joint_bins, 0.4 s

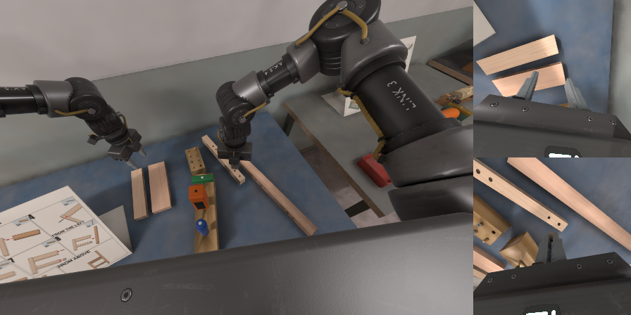R joints 103 2 -123 106 -56 4 25, 449 -50 114, 0 0 -100, -23 -97 0, 6. L joints 101 37 -125 97 -61 6 43, 531 321 107, 0 0 -100, 96 -26 0, 53. Torso joints 734. Base. Camera 120 -10 658, 55 -8 -83, -14 -99 0

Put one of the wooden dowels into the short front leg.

121 132 121 132 133 117 108 0 128 128 128 128 128 128 128 124 128 128 128 128
